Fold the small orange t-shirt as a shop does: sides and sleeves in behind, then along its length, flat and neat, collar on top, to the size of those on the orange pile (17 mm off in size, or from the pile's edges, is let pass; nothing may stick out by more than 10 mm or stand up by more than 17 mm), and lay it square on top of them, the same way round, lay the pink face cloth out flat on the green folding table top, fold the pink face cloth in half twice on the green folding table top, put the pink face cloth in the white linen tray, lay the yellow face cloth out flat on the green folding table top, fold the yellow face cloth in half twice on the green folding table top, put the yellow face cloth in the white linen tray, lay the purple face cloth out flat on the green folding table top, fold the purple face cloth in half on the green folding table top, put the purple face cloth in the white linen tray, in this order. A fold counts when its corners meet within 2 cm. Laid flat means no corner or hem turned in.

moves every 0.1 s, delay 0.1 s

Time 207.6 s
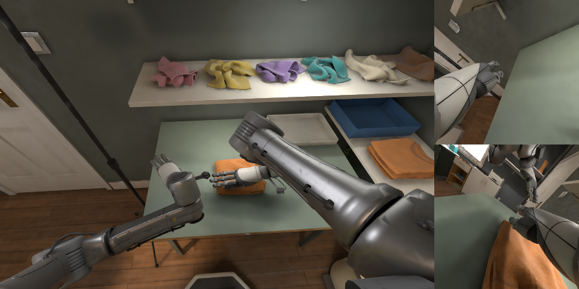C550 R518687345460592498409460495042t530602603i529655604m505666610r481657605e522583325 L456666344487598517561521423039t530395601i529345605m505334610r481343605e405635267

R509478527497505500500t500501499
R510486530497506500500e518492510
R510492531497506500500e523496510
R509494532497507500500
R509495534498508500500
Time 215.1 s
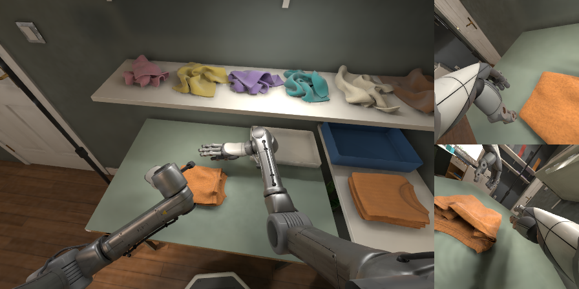C550 R502681373460592505409460513040t530605601i529655604m505666610r481657605e548636285 L448666338506600506580498440057t512487634i525416636m506412635r488412631e406639259

R487519494e508500501 L493503490499491490500t500497500m500504500r500504500
R493523496e511498505 L493503491498491490500t500502500i500501500m500501500
R499521499e511497507 L494503492498492491500t500497500i500503500m500502500
R501516500e507497507 L497502494499495494500t500499500i501500500
R501509499e504497505 L498501497500497497500t500497500i500502500
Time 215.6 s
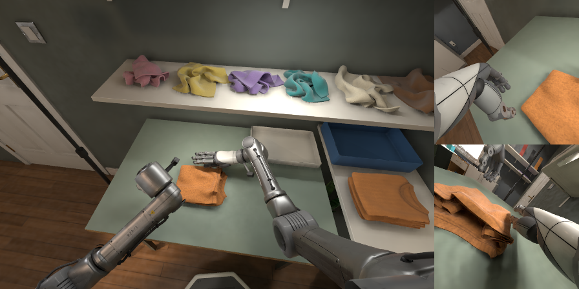C550 R495692371460591505409459513040t530605601i529655604m505666610r481657605e553636286 L445668333525597505587480455045t513481634i525420635m506419635r488419631e407641250

R501503499 Lt500499500i500499500
hold
hold
L501499499
R500501499 Lt500501500
R500504499e503498504
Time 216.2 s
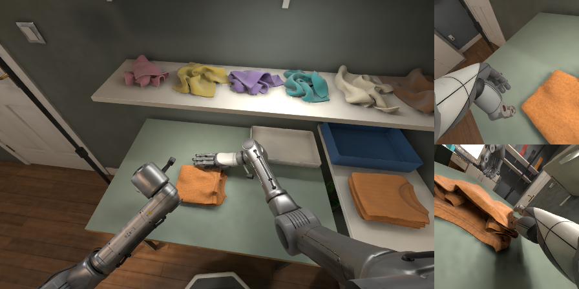C550 R496694371460591505410459512040t530605601i529655604m505666610r481657605e554636286 L445668332527596506588478457042t514478634i525420636m506420635r488419631e408642248

R500506499e506498505
R501506499e506497506
R501504499e504497505
hold
R500500499t500499502
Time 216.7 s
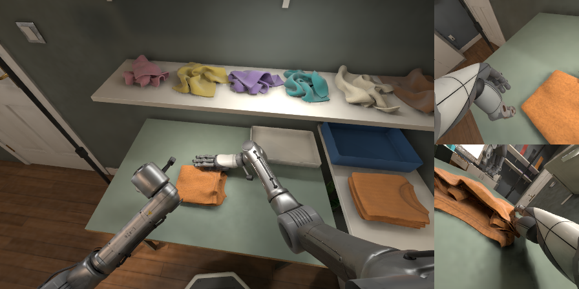C550 R496697371460591505410459512039t531605600i529655604m505666610r481657605e556635288 L445668332527596506588478457043t514479634i525420636m506420635r488419631e408642248

hold
hold
Rt499498503
hold
Rt499497503
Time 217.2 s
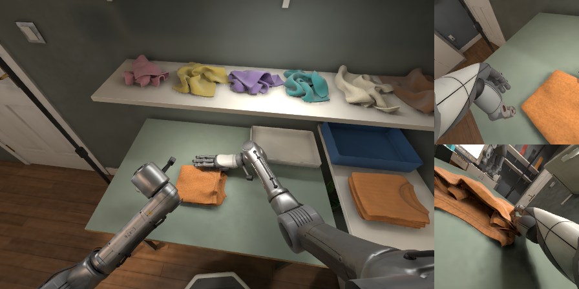C550 R495697371459591505410459512039t531606600i529655604m505666610r481657605e557635288 L445668332527596506588478457043t514479634i525420636m506420635r488419631e408642248

Rt499497504
R501500499
R501502499t499496504e503497504
Rt499498503e504497505
hold
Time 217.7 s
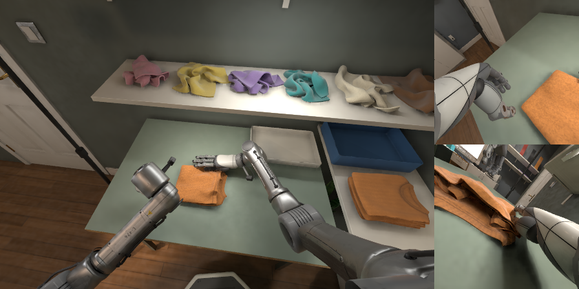C550 R495698371459591505410459512039t531605600i529655604m505666610r481657605e557635288 L445668332527596506588478457043t514479634i525420636m506420635r488419631e408642248

hold
hold
Rt499496504
R501496499
R501490499e510499501
R500484499t499497504e517499502
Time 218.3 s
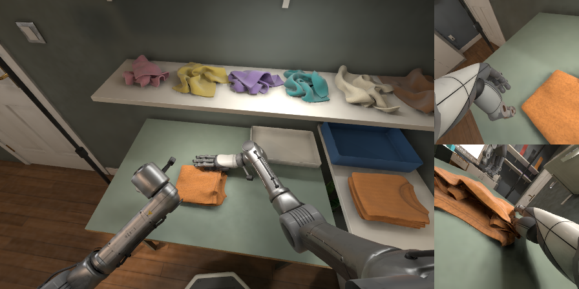C550 R496697371459591505410459513040t530604601i529655604m505666610r481657605e558635288 L445668332527596506588478457043t514479634i525420636m506420635r488419631e408642248

R499480500e517498503
R493481500t500501499e513496505
R484484501t501503497e506494509
R476488501e501492513
R472493502e497490515
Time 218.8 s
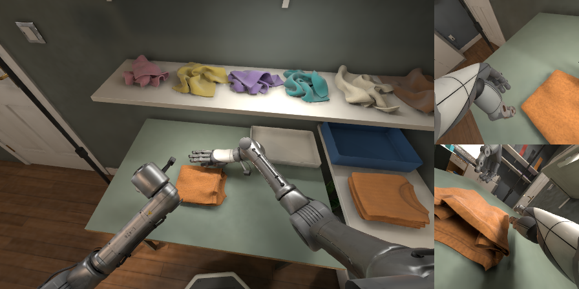C550 R490688372460591505409459512041t530603603i529655604m505666610r481657605e565634290 L445668332527596506588478457043t514479634i525420636m506420635r488419631e408642248

R472498502t500501499
R472501502
R476506501
R485512501
R494514500
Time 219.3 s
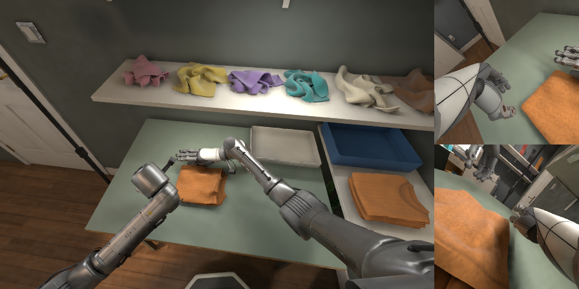C550 R476690373460591505410459513040t530605601i529655604m505666610r481657605e559630296 L445668332527596506588478457043t514479634i525420636m506420635r488419631e408642248

R498512499
R500508498
R501503498
R501500499
hold
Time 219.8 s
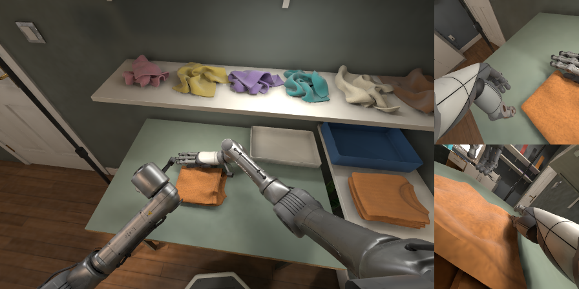C550 R475695373459591505410459512039t530605601i529655604m505666610r481657605e555629297 L445668332527596506588478457043t514479634i525420636m506420635r488419631e408642248

hold
R500502499
R500505499
R500506499
R501505499
R501503499
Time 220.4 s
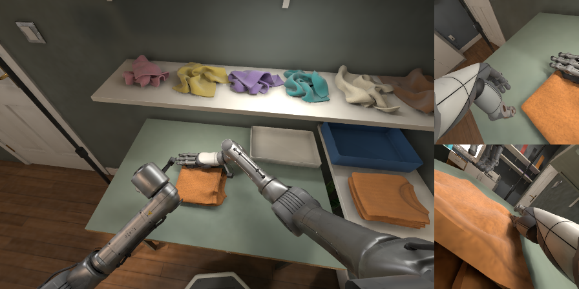C550 R475697373459591505410459512039t531605600i529655604m505666610r481657605e553629298 L445668332527596506588478457043t514479634i525420636m506420635r488419631e408642248

hold
Rt499498502
hold
Rt499497503
hold
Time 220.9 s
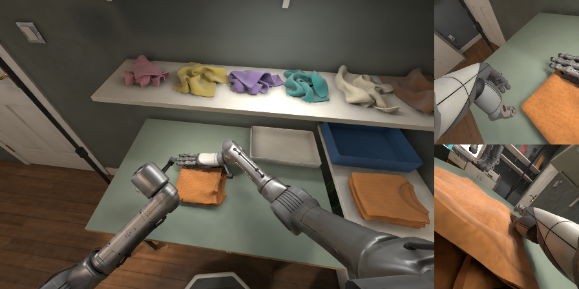C550 R475698374459591505410459512038t531606599i529655604m505666610r481657605e553628298 L445668332527596506588478457043t514479634i525420636m506420635r488419631e408642248

Rt499497504
hold
R501499498t499497504
R501492499
R501484499
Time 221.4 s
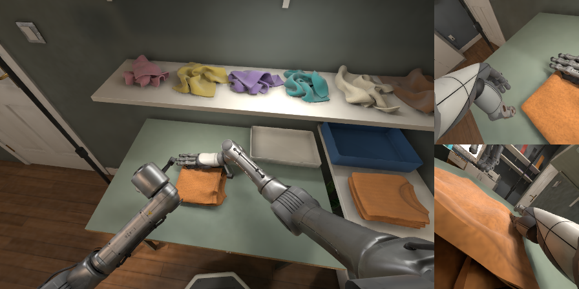C550 R475697373459591505410459513039t531605601i529655604m505666610r481657605e553628298 L445668332527596506588478457043t514479634i525420636m506420635r488419631e408642248

R500476498
R498471498501500499500t500500499
R495469496502500496500t500502498e517498502
R490469493503500493500e522493509
R486470492503500491500e516491512
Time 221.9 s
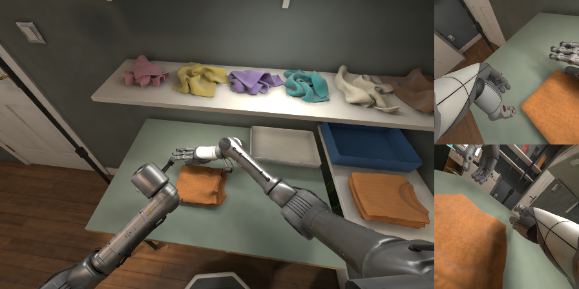C550 R474684372464593507408463512041t530604602i529655604m505666610r481657605e560630296 L445668332527596506588478457043t514479634i525420636m506420635r488419631e408642248

R484472491502500490500e504492511
R481474492502501489500e498488515
R479476492502501489500e492486517
R483481494502501491500
R489488496501500494500
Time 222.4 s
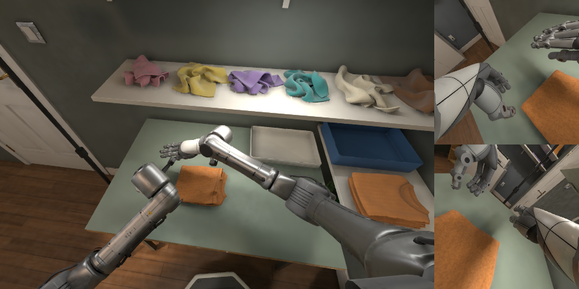C550 R466671369482598511403481512040t530604602i529655604m505666610r481657605e563625303 L445668332527596506588478457043t514479634i525420636m506420635r488419631e408642248

R495494498
R499497499500500499500
hold
hold
Rm500502498
Rt498491509i499495506m500499500r500499501
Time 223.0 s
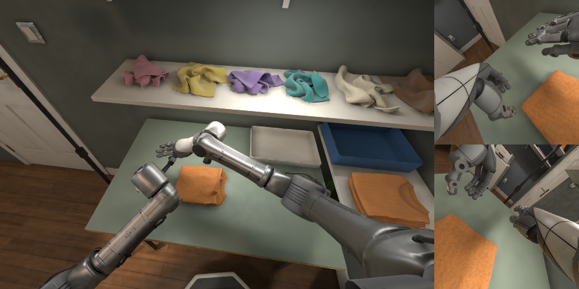C550 R463668368488599512402486512040t530604602i529655604m505666610r481657605e560623305 L445668332527596506588478457043t514479634i525420636m506420635r488419631e408642248

Rt491460528i498485515m501491509r502493507
Rt484424535i497470525m501468521r504483515
Rt482403521i497470521m501456519r506467521
Rm501464511r505474515
Rt494460496i499485507r503482508
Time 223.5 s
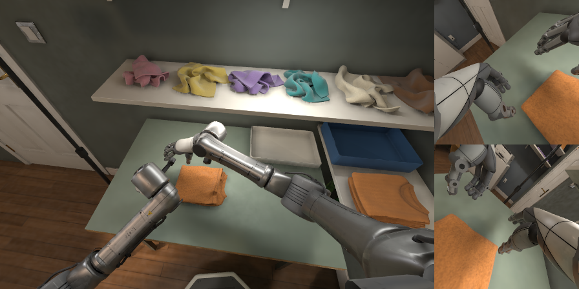C550 R463668368488599512402486512091t513517638i525623631m506625634r486630625e560623305 L445668332527596506588478457043t514479634i525420636m506420635r488419631e408642248

Rt498483496m500493500r502487504
Rm500496500r501491503
Rt500499500i500496501m500495500r501493502 L501499499500500499500t500499500i500502500m500501500r500502500
R499501499t501505500i500494500m500494500r500493501 L503500500499500498500t500498500
R497503500500500498500t501509500i500491500m500491500r500491500 L506501502498499497500t500493499i500504499m500502500r500502500
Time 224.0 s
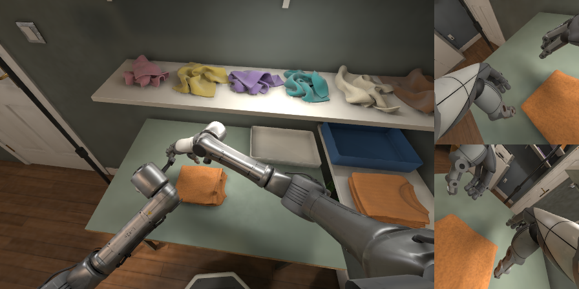C550 R463668368488599512402486512104t509491633i525610635m506612635r489612631e560623305 L445668332528596505587477457042t514479634i525421636m506420635r489420631e408642248

R495504501500500497500t502509500i500491500m500490500r500490500 L508503504497498495500t500498500i500501500
R494504501500500496500i500490500m500490500r500490500 L509504505496497494500t500496500i500502500
R495506501499501495500t501504499i500490500m500490500r500490500 L509504505497497494500t500502500i500499500
R496506501499501495500t501507500i500490500m500489500r500490500 L508505504497498494500t500502500i500499500
R497506500500500495500t502509500i500490500m500489500r500490500 L507505504497498494500
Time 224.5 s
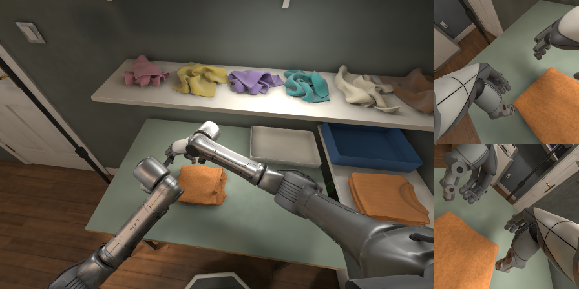C550 R460672369495599511401494513076t511503634i525594635m506596635r489596631e555621306 L449671335538593501586465463036t514475634i525423635m506422635r489421631e413643250

R499507500500500494500t502511500i500489500m500489500r500489500 L507506505497498495500
R499508501498501493500t502511500i500489500m500489500r500489500 L506507505497498495500
R499508501497501492500t502511500i500490500m500489500r500489500 L506508505498499495500
R499509501496501491500t502510500i500495500m500495500r500495500 L505509505498499495500
R499509501496501492500t501504500i500499500m500499500r500496500 L503509504498499496500
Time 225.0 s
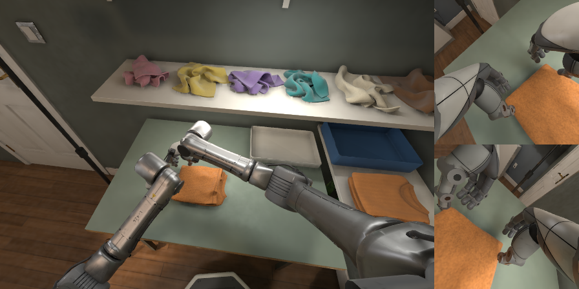C550 R459677370508599507401507514042t513519634i525577635m506578635r489579631e548618309 L453675338547588497583455467038t514477634i525422635m506422635r489421631e417643252

R500510500497500495500t500502500i500497500m500499500 L503509502499499497500
R501510499499500497500t500499500i500499500 L502510501e498500501
R501510499t500502500m500498500 L502509500500500499500
R501509499i500499500r500498500 L501508499
R501508499t500508499i500495499m500498499r500494500 L500507499
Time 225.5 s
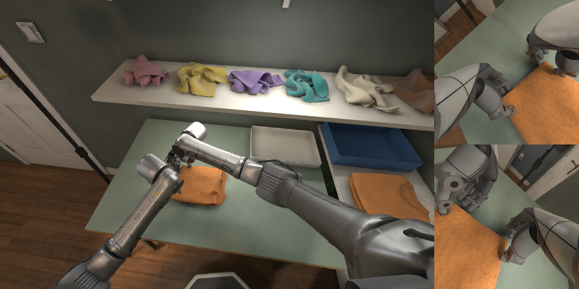C550 R459682370516599503402515514036t514523634i525575635m506576635r489576631e541615311 L454680339551586495581450469038t514477634i525422635m506422635r489421631e417643253

R501506499t500502500i500501500m500499500r499500500 L500504499
R501503499t500502500i500499500r499500500 L501502499
Rt500499501i500503501r500503500 L501500499
Ri500501500
hold
Rt500502500i500498500m500499500r500497500 Lt500499500i500501500m500501500r500502500
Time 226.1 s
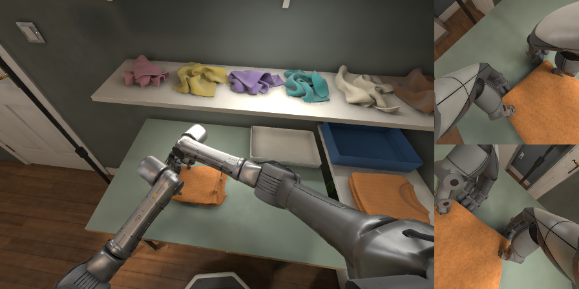C550 R459685371516599503402515514033t514526634i525574635m506575635r488575632e540616310 L454682339551586496581450469038t514477634i525422635m506422635r489421631e418644252

R502499499t501505500i500496500m500495500r500494500 L502500499t501496500i500505500m500505500r500505500
R503499498t501506500i500495500 L503501499r500505500
R504499498i500495500m500495500r500494500 L504502498i500505500m500505500r500505500
Rt501505500i500495500m500495500r500494500 L505502498t500497500i500505500m500505500r500505500
R503499499t501505500i500495500m500495500r500494500 L505501498i500505500m500505500r500505500
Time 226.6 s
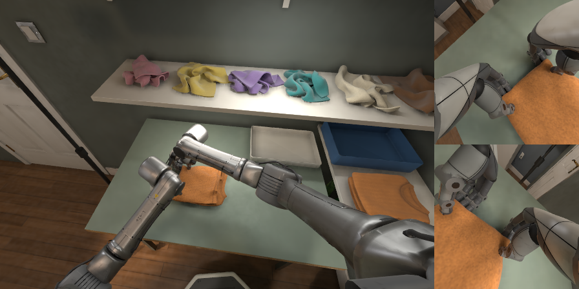C550 R460685370516599503402515514024t515530635i525570635m506570635r489569632e541616310 L455683339551586496581450469029t515473634i525427635m506427635r489427631e418644252

R504499498t501506500i500495500m500495500r500494500 L504501499t500497500i500505500m500505500r500505500
R504499498t501506500i500495500m500495500r500494500 L504501499t500497500i500505500m500505500r500505500
R504499499t501507500i500494500m500495500r500494500 L504501499t500497500i500505500m500505500r500505500
Rt501507500i500494500m500495500r500494500 Lt501497500i500505500m500505500r500505500
Rt501508499i500493499m500495500r500494500 Lt501496500i500505500m500505500r500505500
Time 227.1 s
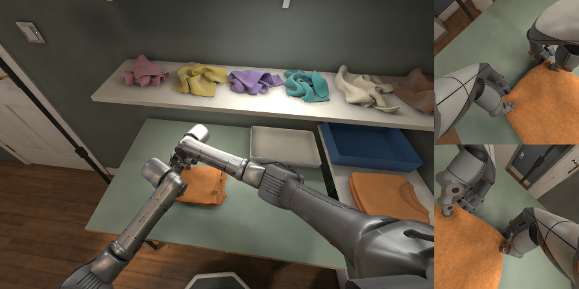C550 R462684370516599503402515514010t516536635i525563636m506561635r489558632e542616310 L457685339551586496581450469017t515469634i525436636m506436635r489436631e419644252

Rt502509499i500492499m500495500r500494499 Li500506500m500505500r500505500
Rt501504499i499492499m500494500 Lt501496501i500506500m500505500r500505500
Ri499497499m500494499 Lt501495500i500507499m500505499r500505500
Rt501507498i499496498 Lt501494500i500508499m500506500r500506500
Rt502514497i498493498m500497498 Lt501492499i499507498m500506499r500506500
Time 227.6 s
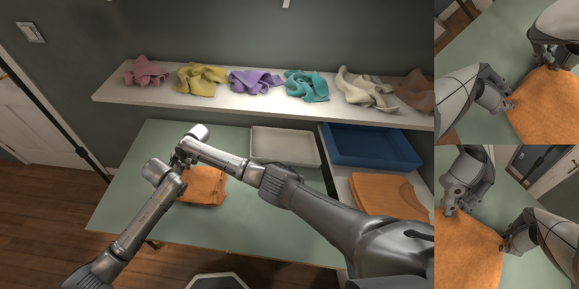C550 R462684370516599503402515514004t516536636i525557637m506556636r489551631e543616310 L457684339551586496581450469008t516467635i526443636m506442636r489444632e419644252

Rt503520495i498491497m500497498 Lt501496499m500506499
Rt503523493i498489496m500495497 Lt501491498m500503498
Rt503523493 Lt502485496i498506498m500504498
Rt503522493 L501499499t502480494i498509497m500505497
R502497498501500501500t503522493 L502495498501501501500t502480494
R502492496503500502500t503522493i496487495 L503491496502502502500t502481494i497510496m499506497
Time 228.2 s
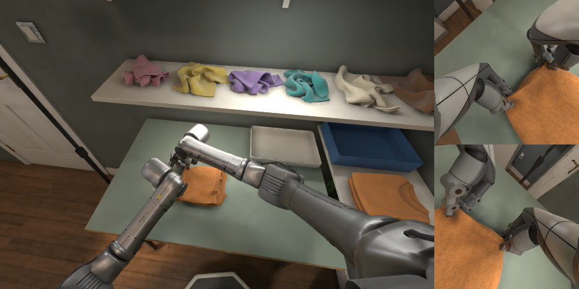C550 R462684370516599503402515514002t516539636i527558637m507557636r489551631e542616310 L457684339551586496581450469004t516465635i525445636m507444636r489448632e419644252

R504488493504500503500t503521493 L503488493502503502500t502480494
R505486490504500503500t503521493 L504486491502504502500t502480494m499507497
R506486488503502503500t503521493 L504485489503504502500t502480494
R506487486503503504500t503521493 L503487488503504502500t502481494
R505490489502503503500t503521493 L502491489502504502500t502481494
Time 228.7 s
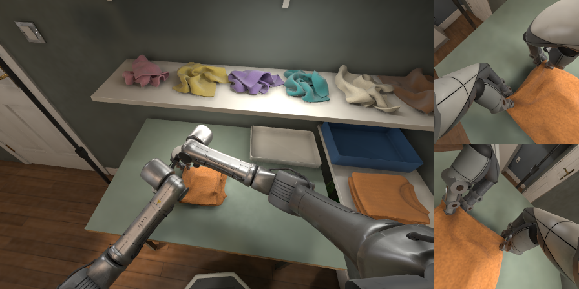C550 R463678366511599509402510516002t517539636i526558637m507557636r489551631e551621306 L458678335548588497581455462003t516464635i525446636m507444636r489448632e418644249

R503494492t503521493 L502494492502503501500t502481494
R502498496500501500500t503521493 L501497496t502481494
Rt503521493 Lt502481494
R501499499t503521493 Lt502481494
Rt503521493 Lt502481494
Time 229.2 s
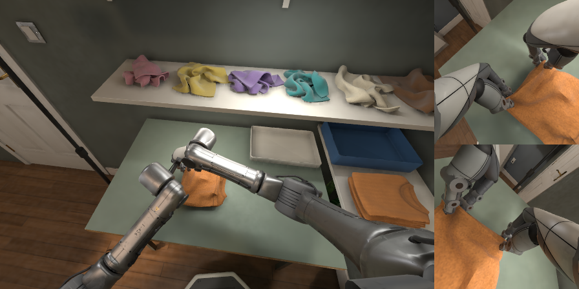C550 R464676363509599511402507519002t517539636i526558637m507557636r489551631e555624303 L459676332546589497580457458003t516464635i525446636m507444636r489448632e417644247

Rt503521493 Lt502481494
R501495499t503521493e500495501 L501496499t502481494e497495503
R500488499t503521493e500488501 L501488499t502481494e497487503
R500480499t503521493e500481501 L501480499t502481494e500481503
R501475499t503521493e500478502 L501475498t502481494e501479503
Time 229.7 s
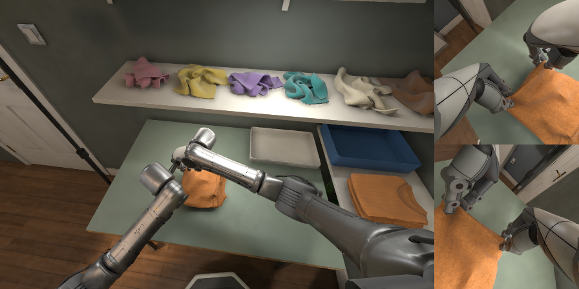C550 R464675363509599511402507519002t517539636i526558637m507557636r489551631e555624303 L459675332546589497580457458003t516464635i525446636m507444636r489448632e416644247

R501474499t503521493e500478502 L501475498t502481494e501479503
R500477499t503521493e499479501 L500478499t502481494e501480503
R500480499t503521493e499480501 L500480500t502481494e501480503
R501481499t503521493e500480500 L501480499t502481494e500480502
R501484499t503521493e499481499 L501484499t502481494e500480501
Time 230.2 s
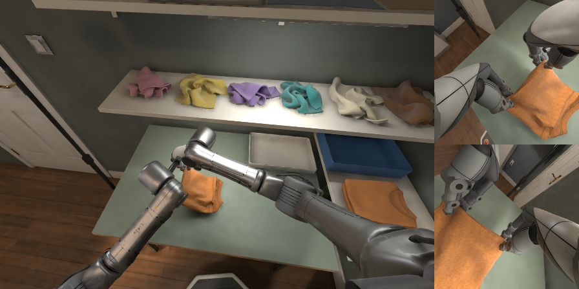C550 R464674363509599511402507519002t517539636i526558637m507557636r489551631e555625304 L459674332546589497580457458003t516464635i525446636m507444636r489448632e416645247

Rt503521493e498487499 L500492499t502481494e500486500
Rt503521493 Lt502481494
Rt503521493 Lt502481494
Rt503521493 Lt502481494
Rt503521493 L501498499t502481494
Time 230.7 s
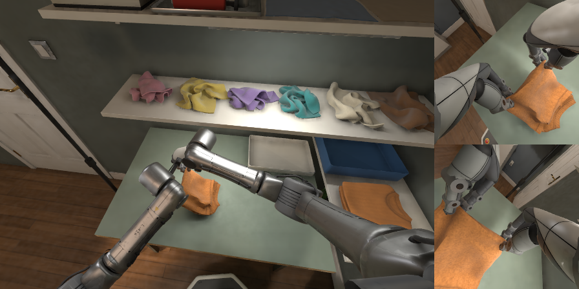C550 R464676363509599510402507519002t517539636i526558637m507557636r489551631e555624303 L458676332546589497580457458003t516464635i525446636m507444636r489448632e416644247

R501498499t503521493 Lt502481494
R503495498501501501500t503521493 L503495498501502500500t502481494
R507490498501503502500t503521493 L504491498501504501500t502481494
R512485497501505503500t503521493e516501498 L506486499502506502500t502481494
R516482496502506503500t503521493e521502497 L509482499503509502500t502481494
